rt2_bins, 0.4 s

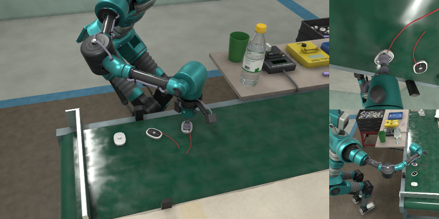R 473 -432 3, -1 0 -100, -21 -98 0, 40. Camera 735 -1025 632, -37 66 -65, 86 50 1

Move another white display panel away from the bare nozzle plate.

0 128 128 152 114 104 129 0
